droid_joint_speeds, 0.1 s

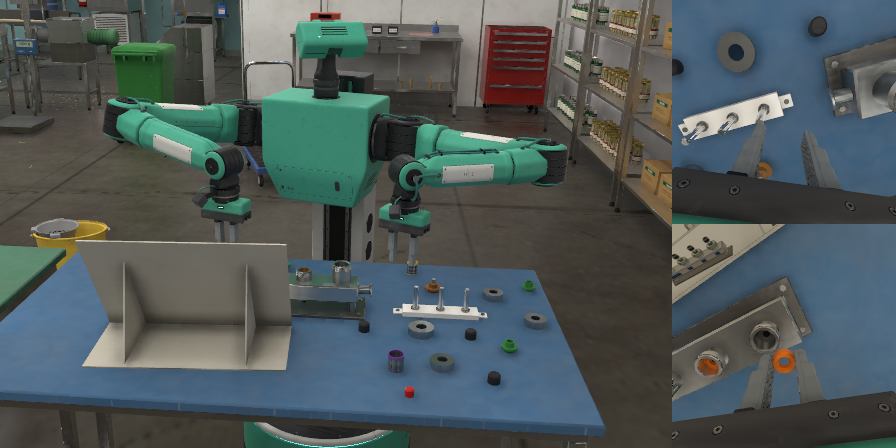R joints 102 26 -101 104 -81 82 -104, 543 -56 985, -1 0 -100, 0 -100 0, 23. L joints 97 75 -94 127 93 -91 42, 443 353 982, 0 0 -100, -17 -98 0, 38. Torso joints 612. Base. Camera 1953 748 1634, -88 -33 -34, -36 93 2

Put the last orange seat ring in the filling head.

[-0.05, -0.14, 0.01, -0.18, -0.01, -0.01, -0.03, 0.91, -0.13, 0.57, 0.03, -0.05, -0.12, 0.03, -0.62, 0.65, 0.000, 0.000, 0.000, 0.00]
